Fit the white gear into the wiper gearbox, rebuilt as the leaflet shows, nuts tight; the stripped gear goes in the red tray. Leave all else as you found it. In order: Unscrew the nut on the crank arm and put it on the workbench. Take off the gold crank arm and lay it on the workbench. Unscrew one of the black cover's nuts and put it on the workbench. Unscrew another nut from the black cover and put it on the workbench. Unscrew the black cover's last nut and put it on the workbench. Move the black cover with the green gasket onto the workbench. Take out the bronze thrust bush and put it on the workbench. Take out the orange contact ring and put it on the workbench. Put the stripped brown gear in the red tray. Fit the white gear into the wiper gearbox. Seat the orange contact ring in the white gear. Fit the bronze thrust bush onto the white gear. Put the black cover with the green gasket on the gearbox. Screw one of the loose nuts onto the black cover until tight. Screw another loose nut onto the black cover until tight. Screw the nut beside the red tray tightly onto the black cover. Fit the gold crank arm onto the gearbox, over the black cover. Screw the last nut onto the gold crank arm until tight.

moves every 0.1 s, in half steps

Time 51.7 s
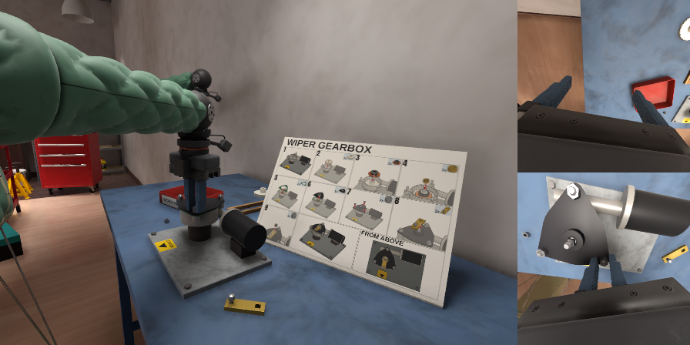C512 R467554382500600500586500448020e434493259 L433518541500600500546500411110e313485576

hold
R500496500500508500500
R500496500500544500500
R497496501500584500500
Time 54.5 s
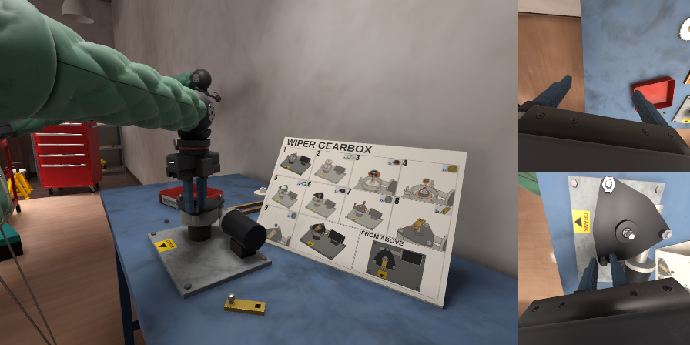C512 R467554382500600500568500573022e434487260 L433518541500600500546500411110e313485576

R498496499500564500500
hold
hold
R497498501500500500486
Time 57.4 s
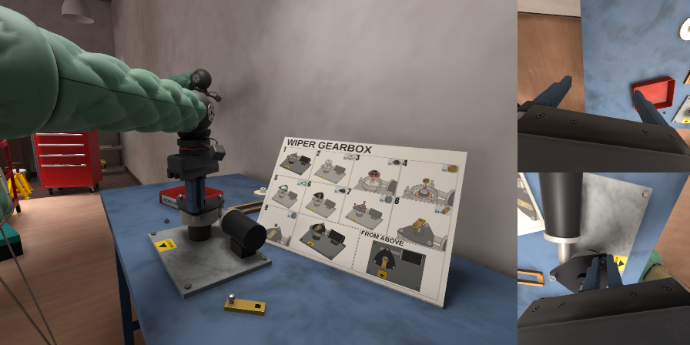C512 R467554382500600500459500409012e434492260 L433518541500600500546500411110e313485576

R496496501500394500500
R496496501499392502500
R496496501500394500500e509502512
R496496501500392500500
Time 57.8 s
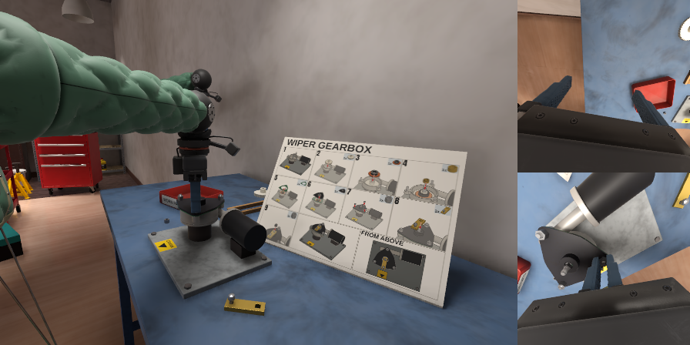C512 R467554382500600500537500407012e434493259 L433518541500600500546500411110e313485576

R496496501498392499500
R496496501498398499510e511504512
R496496501500436500500
hold
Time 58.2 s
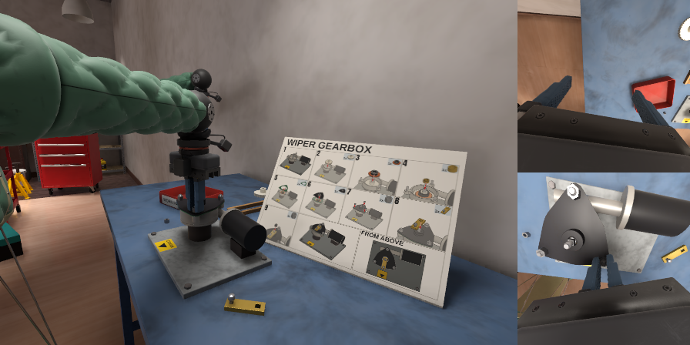C512 R467554382500600500587500450012e434494259 L433518541500600500546500411110e313485576

hold
hold
hold
R497496501500508500500
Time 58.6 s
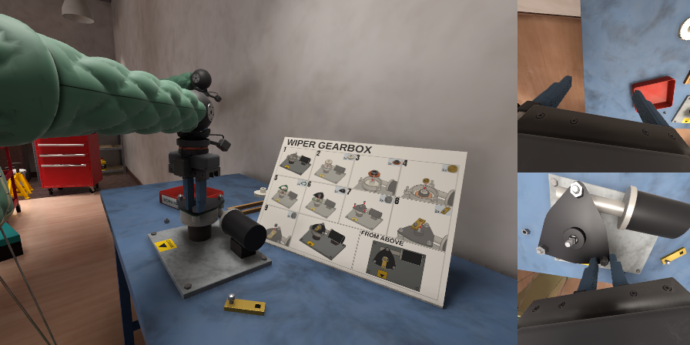C512 R466554382500600500587500451022e434494259 L433518541500600500546500411110e313485576

R499496502500546500500
R498498499500588500500e508494513
R498498499500608500500
R497496501500612500500e508492513
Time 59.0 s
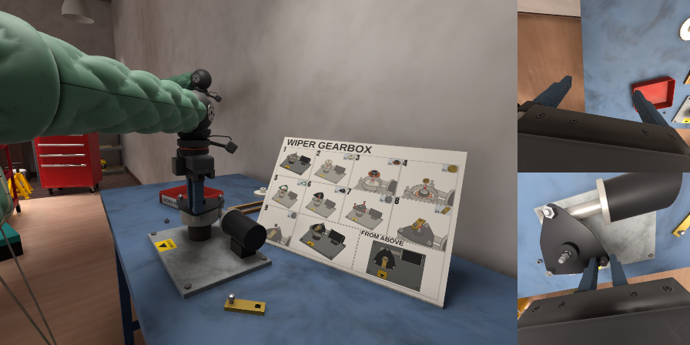C512 R467554382500600500559500419022e434493259 L433518541500600500546500411110e313485576

R497496501500612500500
R497496501500612500500e507496509
R498496499500612500500
R496496499500612500500e507494511
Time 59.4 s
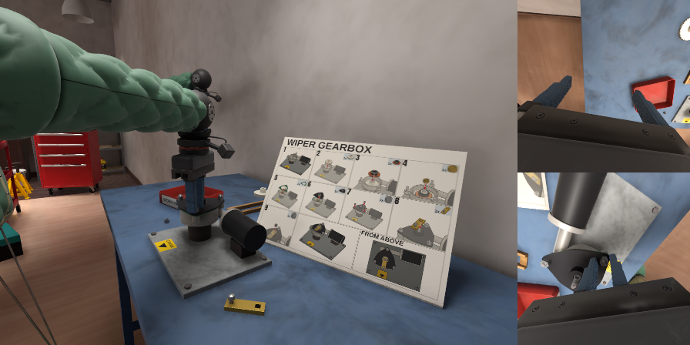C512 R467554382500600500467500405022e434492260 L433518541500600500546500411110e313485576

R496498501500610500500
R497496501500610500500e507492511
R498496499500610500500
R498496499501610498500e506490513
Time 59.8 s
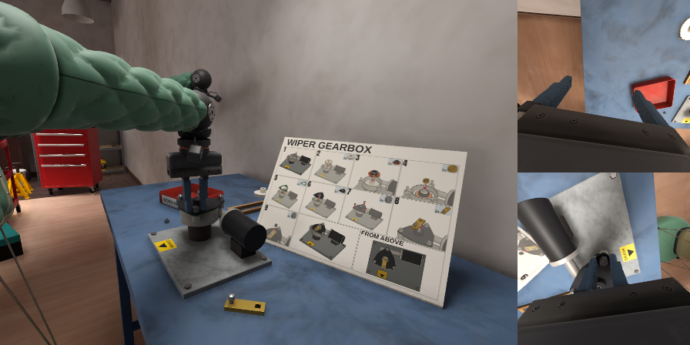C512 R467554382500600500413500451022e434491260 L433518541500600500546500411110e313485576

R497498501500610500500
R497496501500610500500
R497498501498610499500e510494514
R498496499498610499500
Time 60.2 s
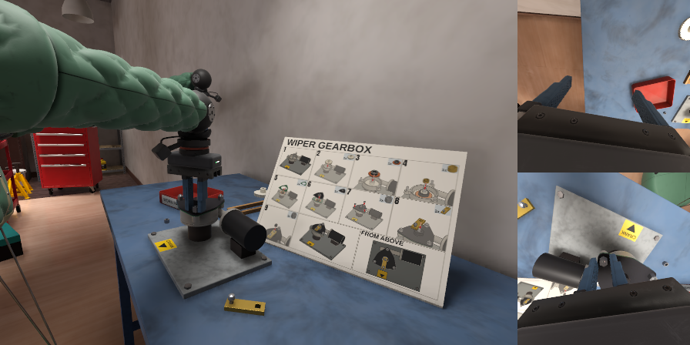C512 R467554382500600500405500532022e434490260 L433518541500600500546500411110e313485576

R497496501500612500500e507492511
R496498501501612498500
R497496501501612498500e507492511
R498496499500604500500
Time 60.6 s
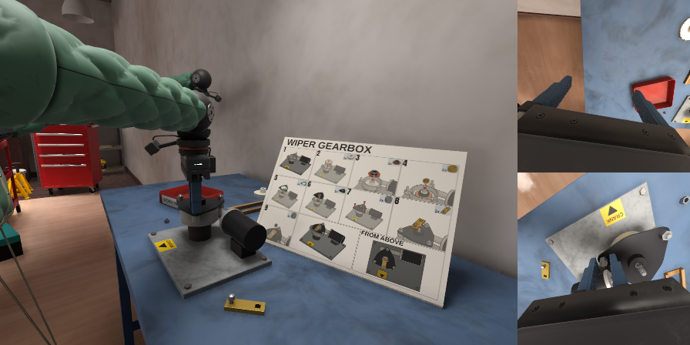C512 R467554382500600500470500595022e434489260 L433518541500600500546500411110e313485576

R497496501500564500500
R496498501500522500500
hold
R498496499500500500486
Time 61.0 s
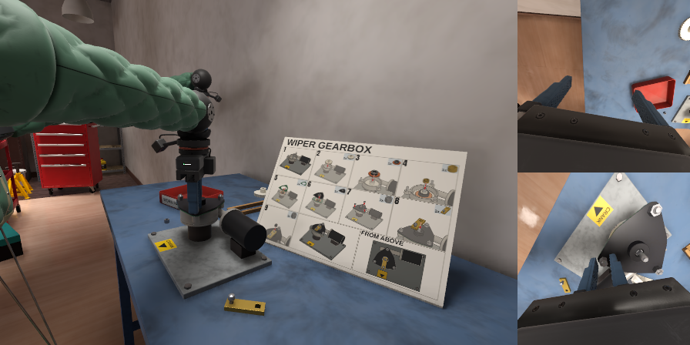C512 R466554382500600500499500600022e434488260 L433518541500600500546500411110e313485576

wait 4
R497496501500500500495
hold
hold
R497496501500454500500e509498512
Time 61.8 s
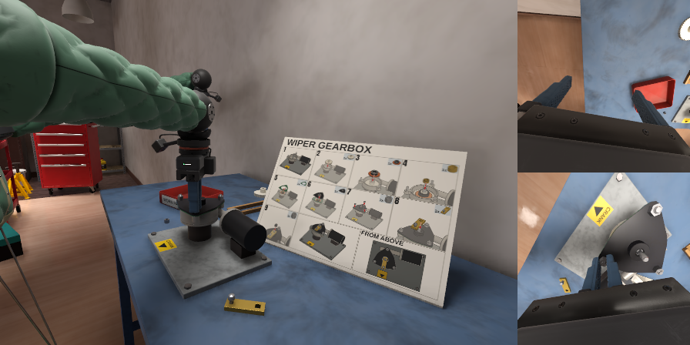C512 R467554382500600500499500600012e434488260 L433518541500600500546500411110e313485576

R497496501500406500500
R497496501500392500500e509500512
R497496501500390500500
R497496501501390498500
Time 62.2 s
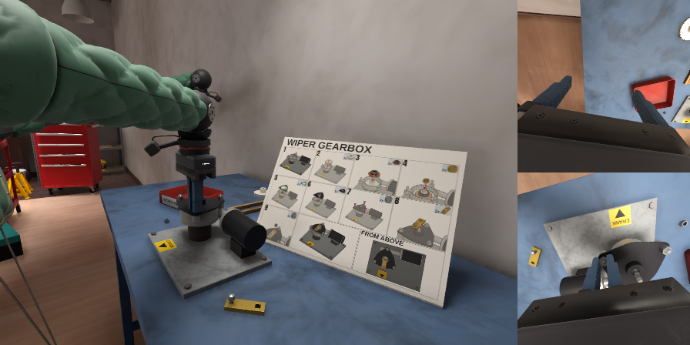C512 R467554382500600500431500572012e434489260 L433518541500600500546500411110e313485576

R497496501501388498500e509504512
R497496501500390500500
R497496501500390500500
R497496501500390500500e509506510
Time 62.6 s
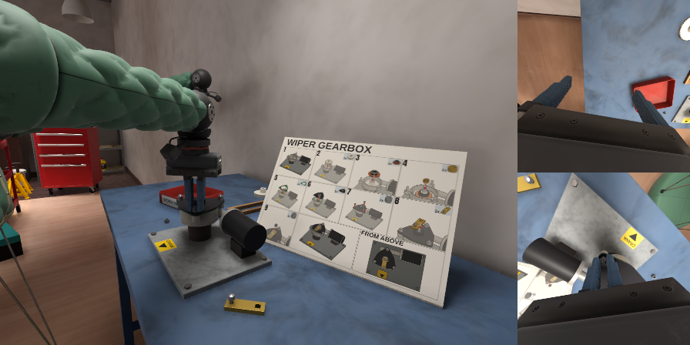C512 R467554382500600500400500496012e434491260 L433518541500600500546500411110e313485576

R497496501500390500500
R497496501500390500500e509502512
R497496501500390500500
R497496501500390500500e509502512
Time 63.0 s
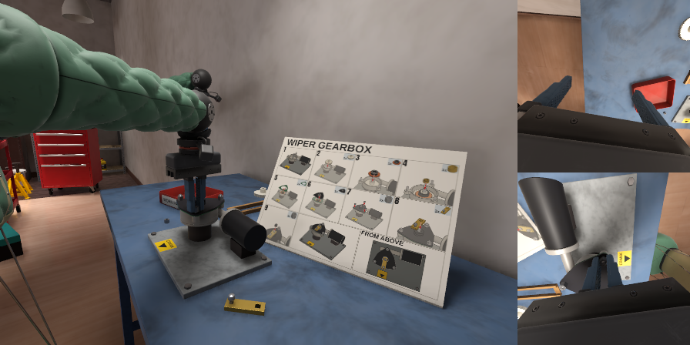C512 R467554382500600500436500423012e434492260 L433518541500600500546500411110e313485576

R497496501500388500500
R497496501500390500500e509502512
R496496501500390500500
R496496501500390500500
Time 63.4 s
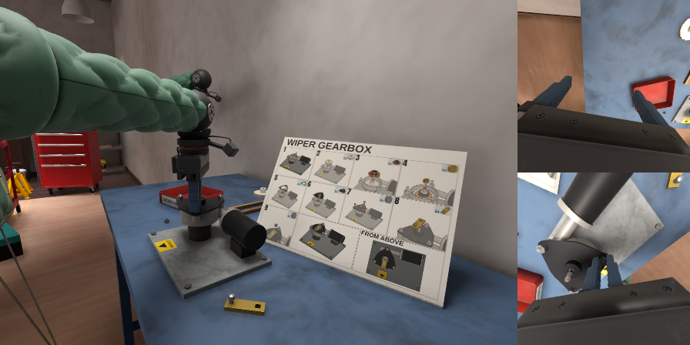C512 R467554382501600500515500401012e434492259 L433518541500600500546500411110e313485576

R496496501499390502500e510500514
R496496501500390500500
R497496501500398500500
R497496501500436500500
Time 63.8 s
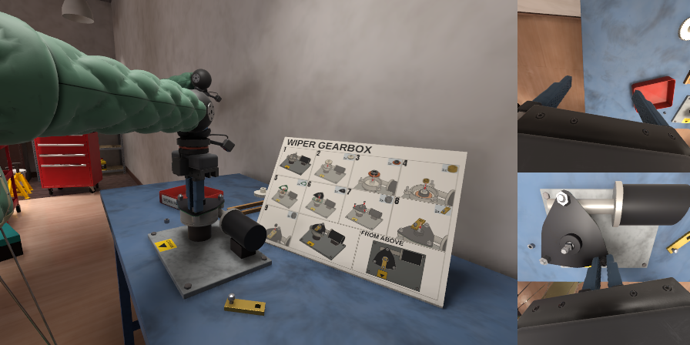C512 R467554382500600500582500442012e434494259 L433518541500600500546500411110e313485576

hold
hold
hold
R498476499
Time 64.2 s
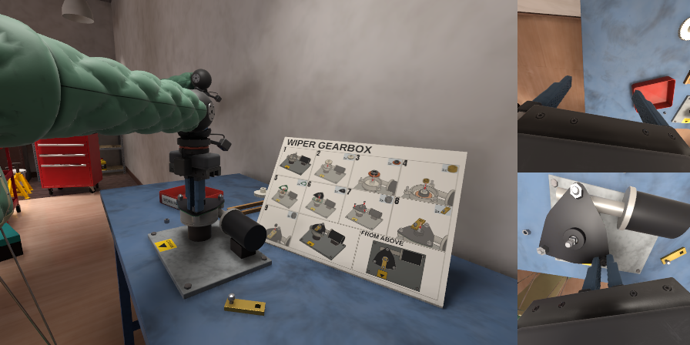C512 R467554382500600500587500451012e435494259 L433518541500600500546500411110e313485576

R497454501500504500500e506480513
R495434513498530499500e512468521
R494422528498558499500e520462539
R493420555500578500500e531456557
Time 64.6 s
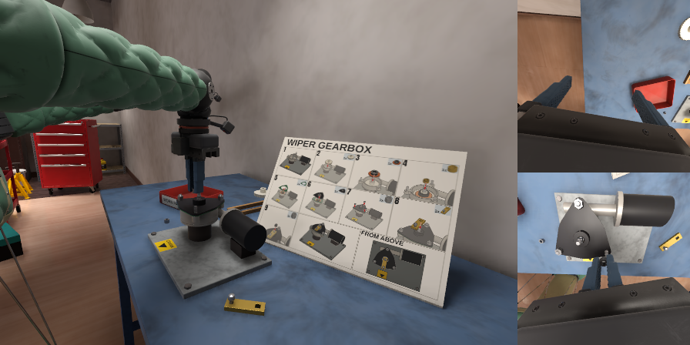C512 R466541385500600500574500433012e435488262 L433518541500600500546500411110e313485576

R492428578500586500500e540446580
R491452592500588500500e545450594
R490478600500588500500e545458596
R489514602500590500500e546470605
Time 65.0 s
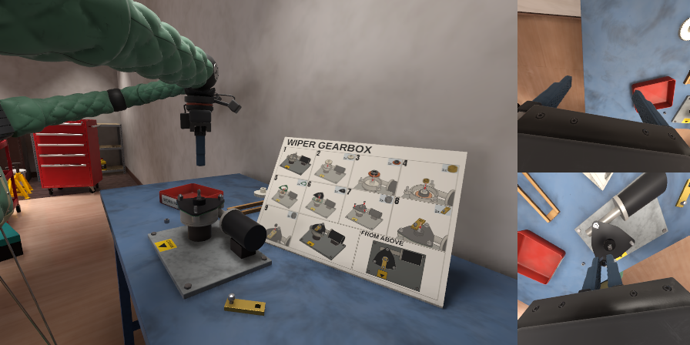C512 R465531401500600500525500403012e443477279 L433518541500600500546500411110e313485576

R489542602501590498500e543480606
R489566602503592499500e543492613
R490576600503590499500e541502612
R493580587503590499500e535510599
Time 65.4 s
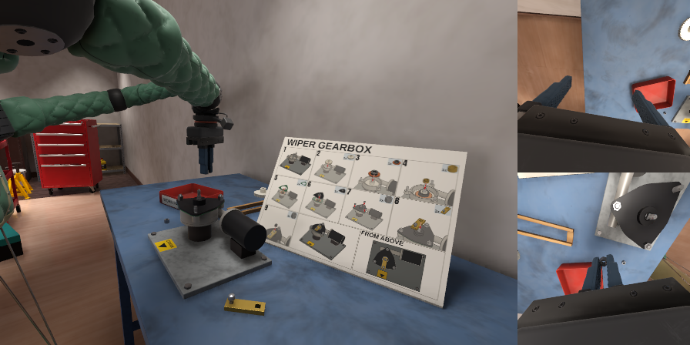C512 R464544426500600499451499413012e452473301 L433518541500600500546500411110e313485576

R493580569501590498500e529516587
R495580545501590498500e523522567
R497580520503588499500e518528546
R499580504503590499500e515530531
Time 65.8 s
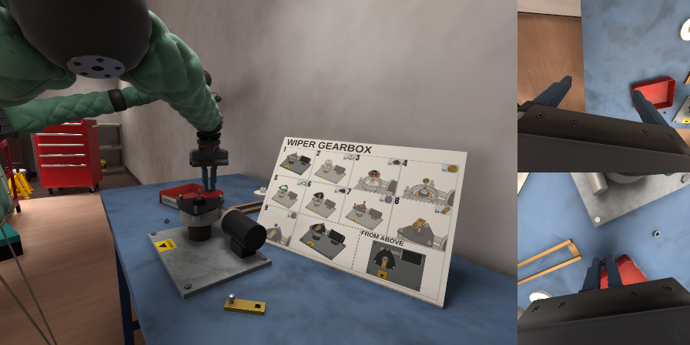C512 R463562438500600499407500463012e456476314 L433518542500600500546500411110e313485576

R499578497501584498500e514532526
R499568497500558500500e513530524
R499552497502528501500e510528520
R499532497
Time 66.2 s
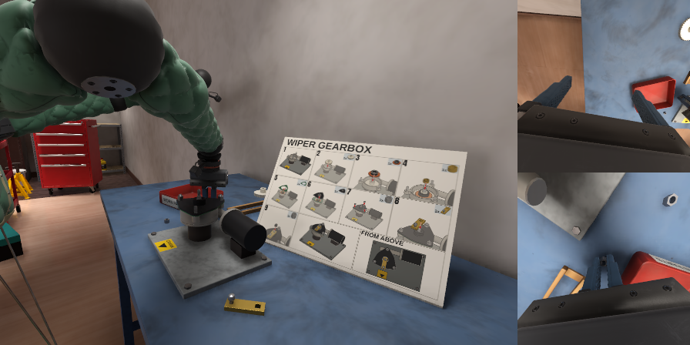C512 R463577438500600500400500506012e458481318 L433518541500600500546500411110e313485576

R499518497501502498500
R499506497
R499502497500500500512
hold
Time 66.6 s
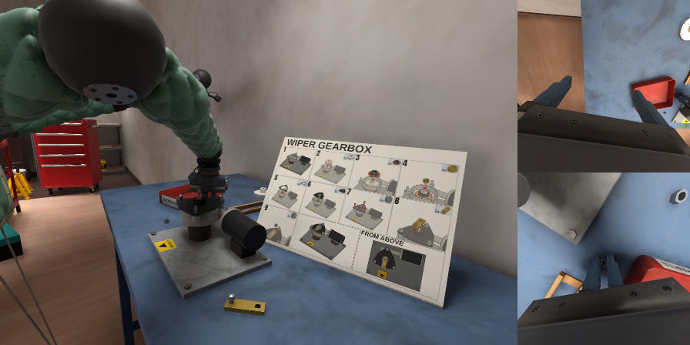C512 R463580438500600500400500507012e458482318 L433518541500600500546500411110e313485576

hold
R498498499
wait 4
R499498497
R499498496
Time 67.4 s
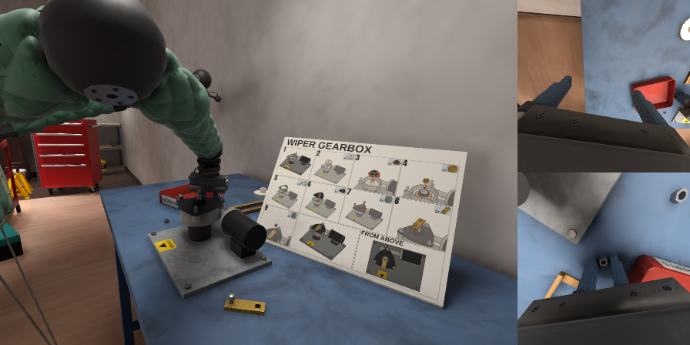C512 R463580438500600500400500507024e458482318 L433518541500600500546500411110e313485576

hold
hold
hold
R499478497
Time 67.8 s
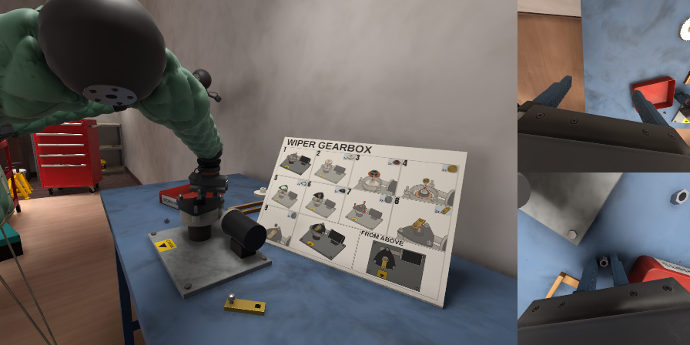C512 R463580437500600500400500507024e458482318 L433518541500600500546500411110e313485576

R499456496500506500500
R505436487500530500500
R509424474500556500500e488468481
R519418452500576500500e480462459
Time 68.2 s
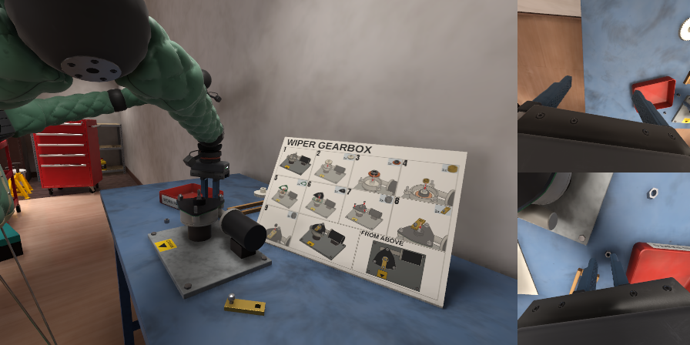C512 R465566434500600500406500535024e456476313 L433518541500600500546500411110e313485576

R528418432500584500500e476468443
R536418415500588500500e470472428
R538420411500586500500
R536426415500586500500
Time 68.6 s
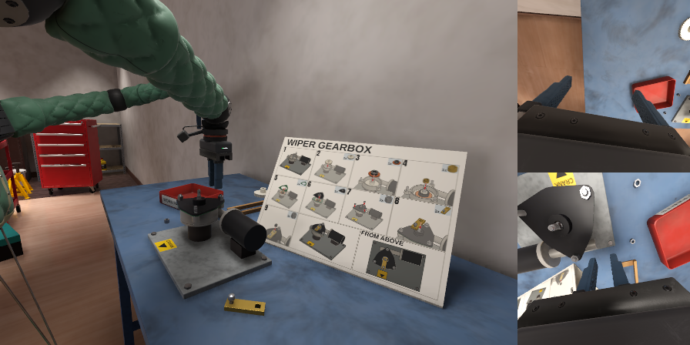C512 R471550418500600501441500581024e448469296 L433518541500600500546500411110e313485576

R530440426498584499500e475486451
R523462447497586501500e482484472
R513486469500588500500e492488493
R505520487500586500500e503496510
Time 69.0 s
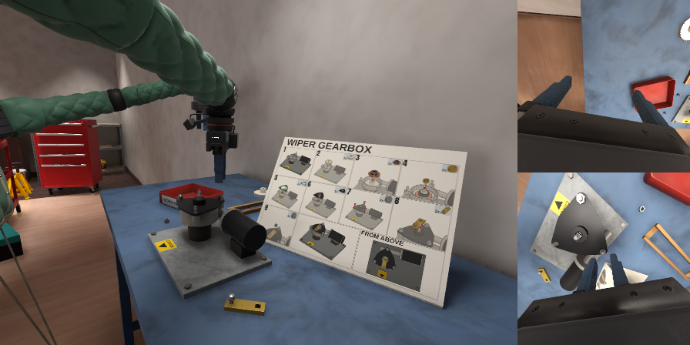C512 R477543406500600501510499600024e442466285 L433518541500600500546500411110e313485576

R499540496498578499500
R498546499498550499500
R498542499500520500500
R496528499
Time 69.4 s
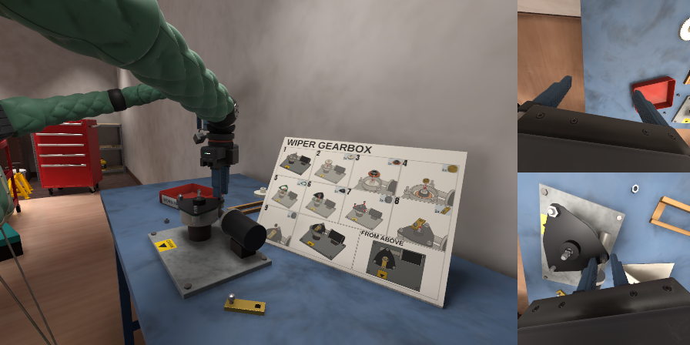C512 R477553406500600500540500592024e444467287 L433518541500600500546500411110e313485576

R496514499
R498506499
R498502499500500500476
hold
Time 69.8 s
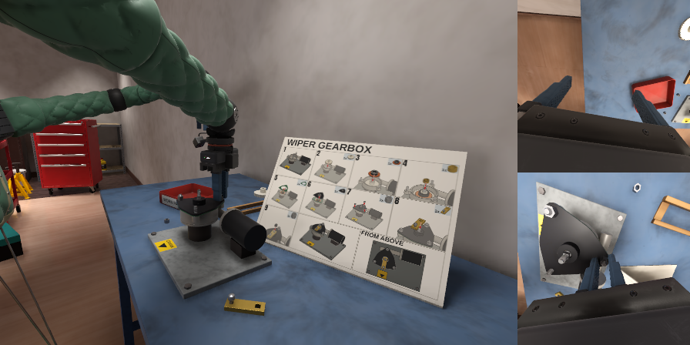C512 R477555406500600500540500592012e444468287 L433518541500600500546500411110e313485576

hold
hold
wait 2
R498498499500458500500e508506513
R498498499500414500500
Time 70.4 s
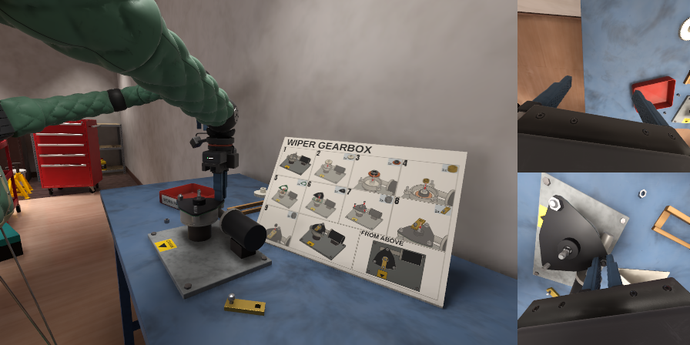C512 R477555406500600500528500596012e444469287 L433518541500600500546500411110e313485576

R498498499500400500500
R498498499500400500500e511518510
R498498499500396500500
R498498499500398500500e511518510
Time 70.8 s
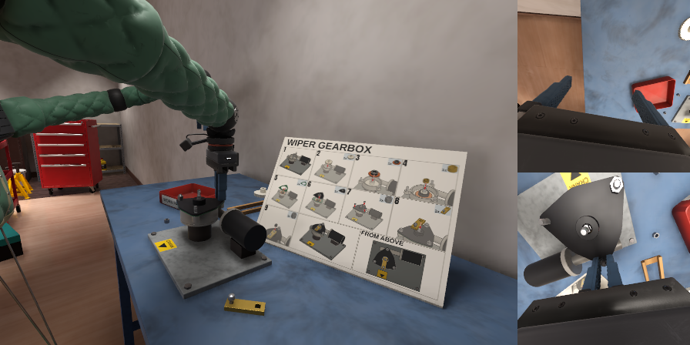C512 R477555406500600500445500584012e445472286 L433518541500600500546500411110e313485576

R498498499500398500500
R498498499500396500500e510518508
R498498499500398500500
R498498499500400500500e509516510
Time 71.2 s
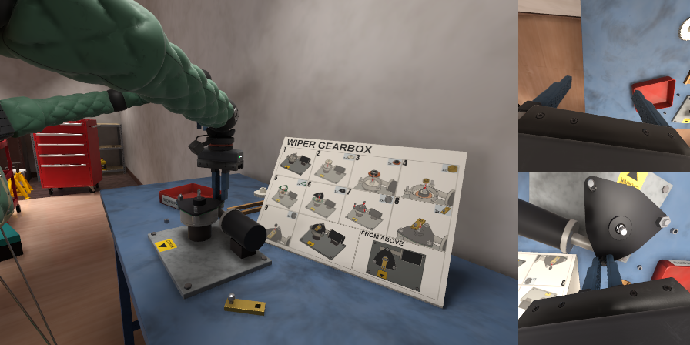C512 R477555406500600500405500531012e446476285 L433518541500600500546500411110e313485576

R498498499502398501500
R498498499502400501500e509516510
R498498499500400500500
R498498499500398500500e509514510
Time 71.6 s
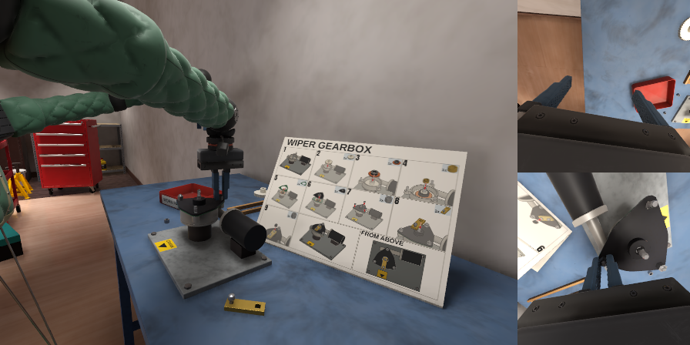C512 R477555406500600500410500457012e446478284 L433518541500600500546500411110e313485576

R498498499500396500500
R498498499500396500500e509514512
R498498499500396500500
R498498499500400500500e509512512
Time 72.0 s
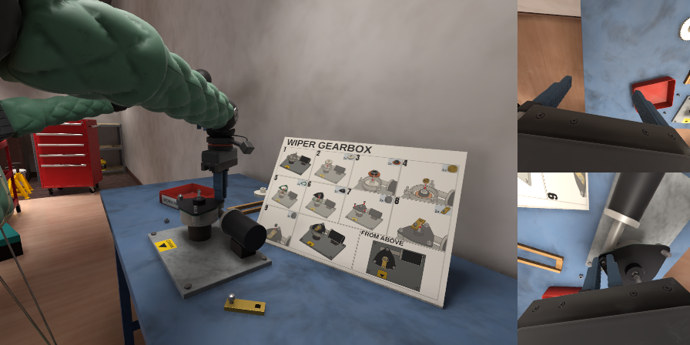C512 R477555406500600500476500403012e447481284 L433518541500600500546500411110e313485576

R498498499500400500500
R498498499500398500500
R498498499500400500500e509512512
R496498499500398500500
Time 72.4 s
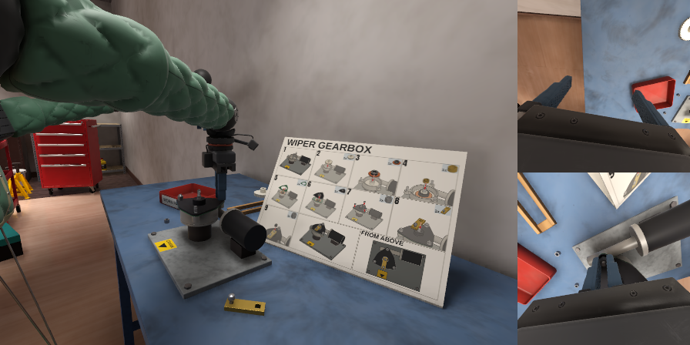C512 R477555406500600500541500409012e447483283 L433518541500600500546500411110e313485576

R496498499500396500500e507512509
R496498499500406500510
R498498499500440500500
R498498499500478500500
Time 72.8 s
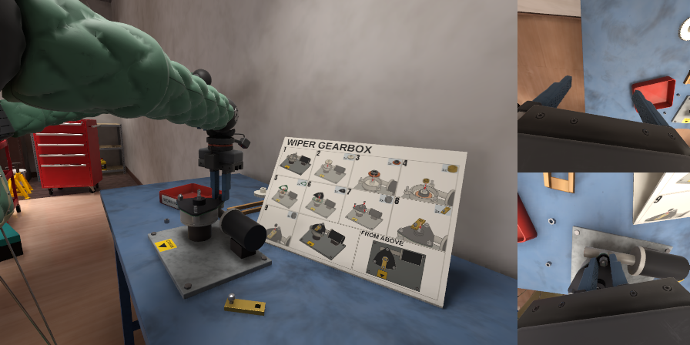C512 R477555406500600500588500452022e447485283 L433518541500600500546500411110e313485576

hold
R497496501500508500500
R498496499500544500500e505494515
R498496499500584500500
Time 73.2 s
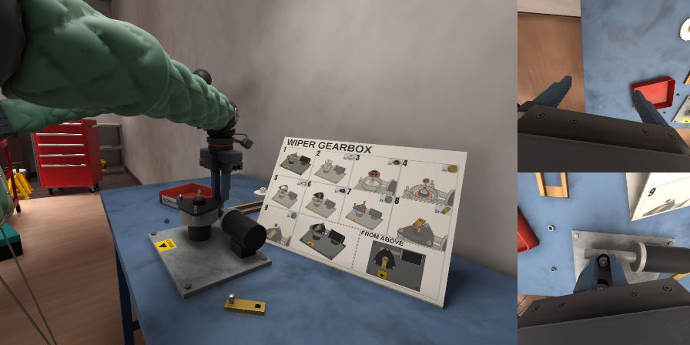C512 R477555406500600500575500434022e447485283 L433518541500600500546500411110e313485576

R498496499500604500500e505490517
R496498499500608500500
R498496499500608500500e505492515
R498496499500606500500
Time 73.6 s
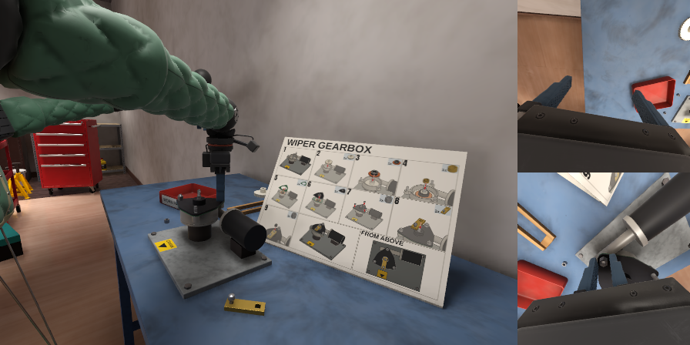C512 R477555406500600500504500400022e447482283 L433518541500600500546500411110e313485576

R498496499500608500500e505490517
R496498499500604500500
R498496499500604500500e505490517
R498496499500606500500
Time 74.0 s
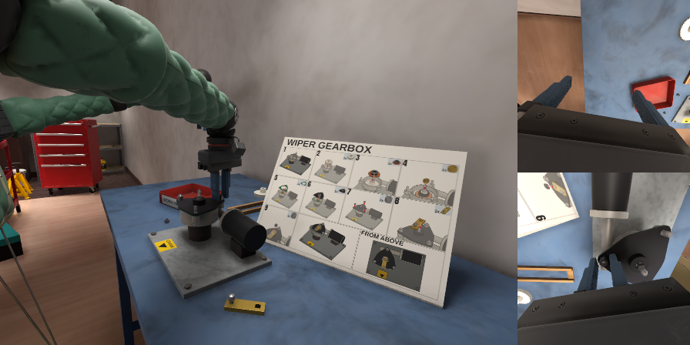C512 R477555406500600500439500421022e446480284 L433518541500600500546500411110e313485576

R498496499500606500500e505490517
R498498499500608500500
R497496501501606498500e505488517
R497498501500606500500
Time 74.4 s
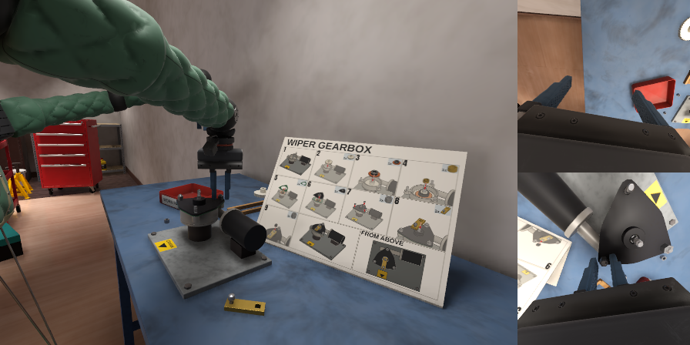C512 R477555406500600500400500499022e446477284 L433518541500600500546500411110e313485576

R496498499500608500500e504488518
R496498499500608500500
R498494499500606500500e504486518
R498496499500606500500
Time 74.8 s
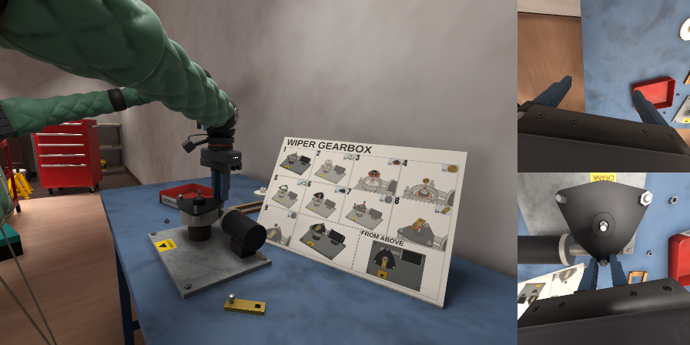C512 R477555406500600500430500572022e445474285 L433518541500600500546500411110e313485576

R498498499498604499500
R498498499498606499500e504486518
R498496499500608500500
R498496499501608498500e502482518
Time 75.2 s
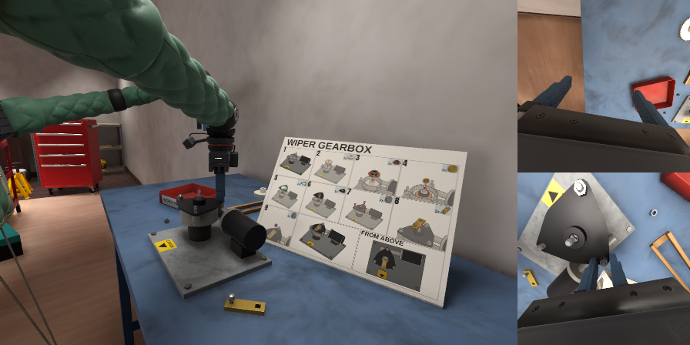C512 R477555406500600500492500600022e445471286 L433518541500600500546500411110e313485576

R498498499500608500500
R498496499500608500500e503482522
R498498499500606500500
R498496499500598500500
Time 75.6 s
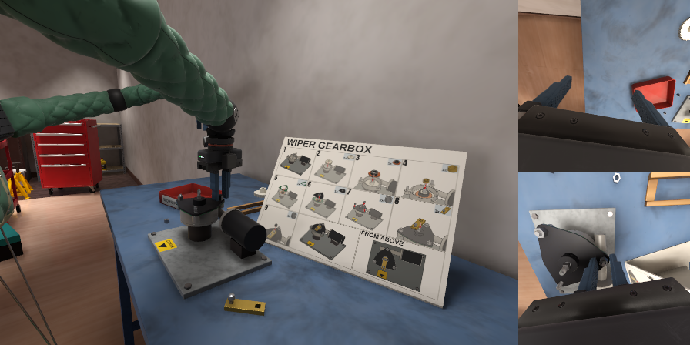C512 R477555406500600500567500574022e444466287 L433518541500600500546500411110e313485576

R498496499500562500500e504490518
R498496499500522500500
hold
R496498499500500500486
